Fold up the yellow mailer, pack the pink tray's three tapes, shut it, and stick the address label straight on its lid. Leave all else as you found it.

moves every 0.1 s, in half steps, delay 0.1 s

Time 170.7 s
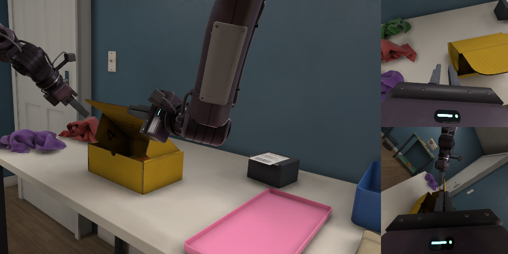C511 R465526433421500561527410534002e515463342 L422533477549571550554521418018e323438459

R494534492550500462500 L521442501512548538540
R496536493553500458500 L531450491512546538531
R498536496553500458500 L541460480512546538500
R503538501555502457500 L549474469512548538500e593478543
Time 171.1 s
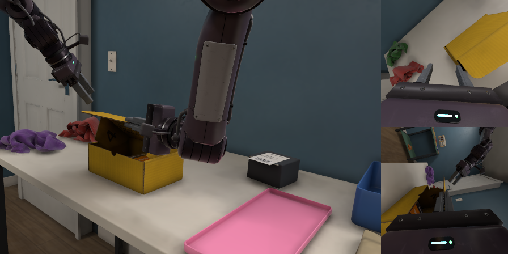C511 R464533431421500561503400503002e511468345 L426523478545579542519537409058e326434461

R504538504557502454500 L552488461512548538500e610480541
R509538509559502453500 L552500456514548538500e619484532
R512536514559500453500 L551506454513546536500e623484524
R514532520561500452500 L552506452512542532500
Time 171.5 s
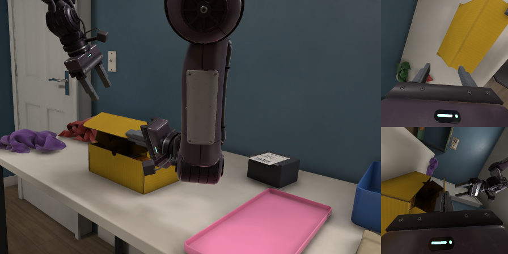C511 R465542433421500561471412462002e502477348 L438519470535587535474545415070e347430469

R515528521559502453500 L557506449510534529500
R508518512539502470500 L568506444506520517500
R501506502514502488500 L574514438
L550552457e574532483
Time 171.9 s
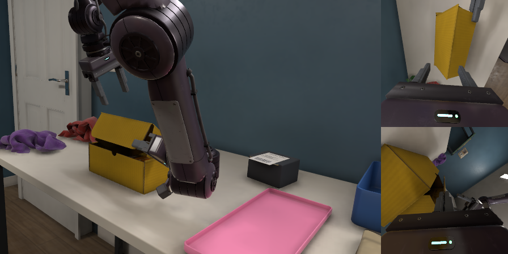C511 R468548437421500561449445433002e487488352 L451521460526591534445542428070e373429470

L516594483500500500500e536550487
L497594499e513550491
R497496499 L495570503e504536496
L496536500
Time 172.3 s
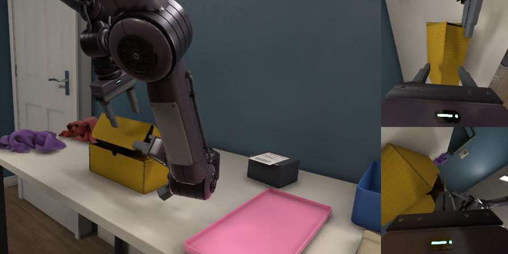C511 R468548437421500561448447433002e487488352 L458539454525591534444542428070e385439466

L496512497
hold
L497498499
hold
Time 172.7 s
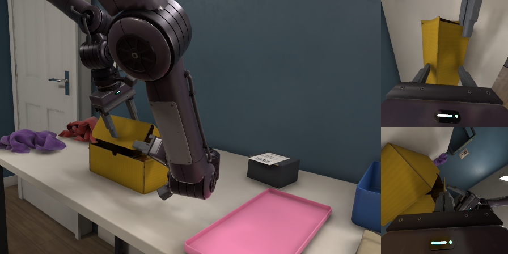C511 R468548437421500561448446433002e487488352 L458542454526591534445542428070e385440466

hold
L497498499
R494494501 L496496502
R494492501
hold
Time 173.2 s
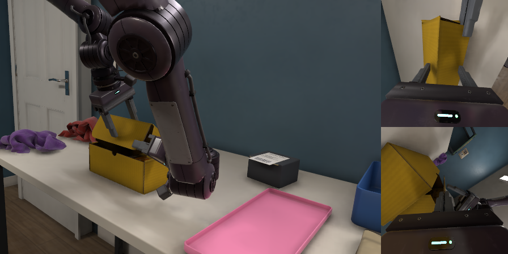C511 R468548437421500562448446433002e487488352 L457542455526591534445542428070e384440466

hold
hold
L500504500
R496496497501498497512 L501508502500502500500
hold
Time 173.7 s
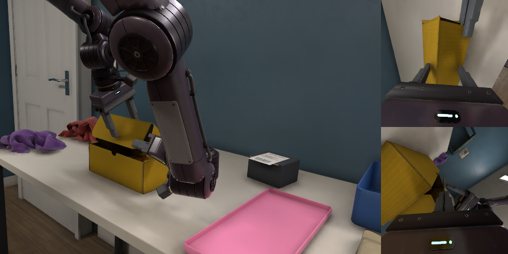C511 R468548437421500562448446433002e487488352 L458542455526591534444542429070e384440466

L498500501
hold
hold
R497498499
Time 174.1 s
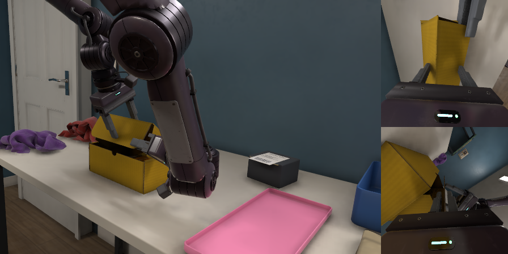C511 R468547437421500561448447433014e487488352 L458543455526591533444542429070e384440466

R501498497501502497500
R521500483508502489500
R542502472515502477500
R544506485522504464500
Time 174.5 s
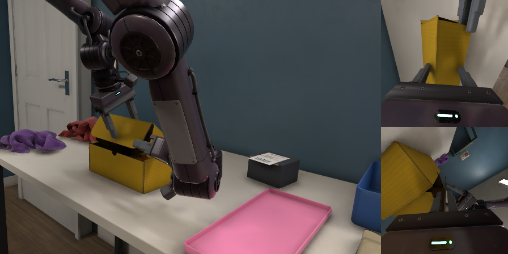C511 R471548435421502562445453431014e488488352 L458543455526591533444542429070e384440466

R535510507529506454500
R523514524531506449500e492498520
R518514531530506452500e504492516
R512512521519504471500e506492508
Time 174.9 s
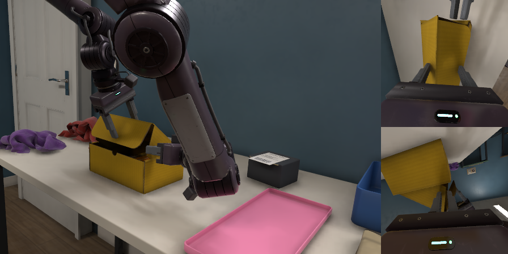C511 R479552439428516568431495428014e488487354 L458543455526591533444542429070e384440466

R502512504506502490500e504496498
R496512497
R495510498
R495510498
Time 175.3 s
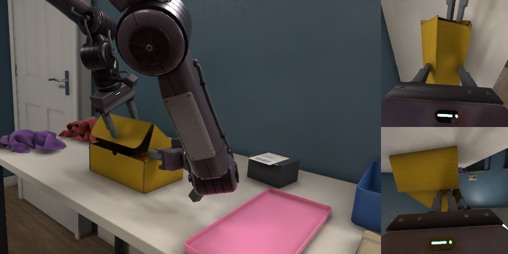C511 R480554440429517569430500428014e488486354 L458543455526591533444542429070e384440466

R494510501
R495508498
hold
hold
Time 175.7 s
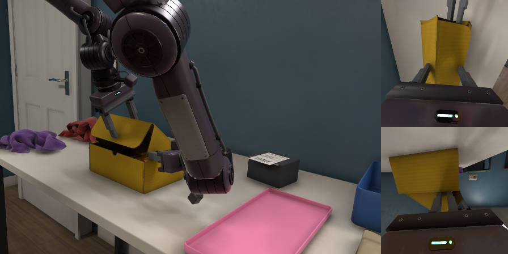C511 R480555440429516569430500428014e487487354 L458543455526591533444542429070e384440466

L505508506502500499500
L508514512
L509516513498500501500
L509514513495500503500
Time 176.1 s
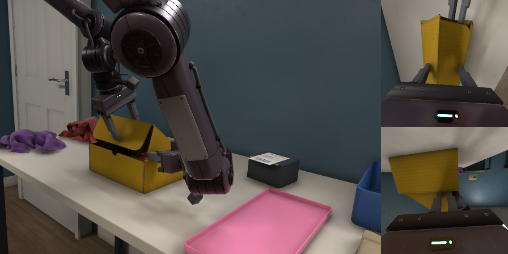C511 R480555440429516569430500428014e487487354 L459545457525591533443542429070e385441466

L508514512495500503500
L507514510496500502500
L503514505
L501514502
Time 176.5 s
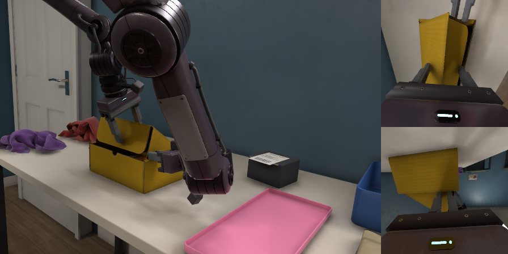C511 R479555440429516569430500428014e487487354 L460548459524592530443538427071e386443465

L497516499
L497516499497500504500
L496514497492500506500
L496512496488500508504
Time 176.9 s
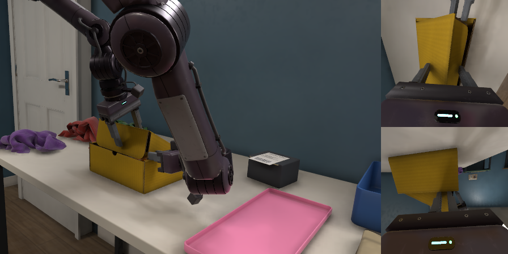C511 R479555440429516569430500428014e487487354 L460550458522593528442536427071e387444465

L490510489491500509500
L486506485493500508500
L484504481488500508500
R497504495 L480504478486500512500
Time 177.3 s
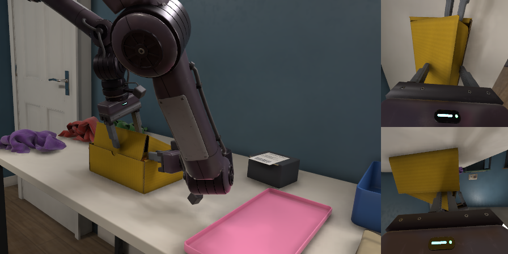C511 R480555440429515569430500428014e487487354 L458551456517596522441528424075e387445464

R503496492 L485506483489500510500e512498496
R510484488 L491514487494502505500
R519474484 L493518490
R525470479 L493520490496500502500
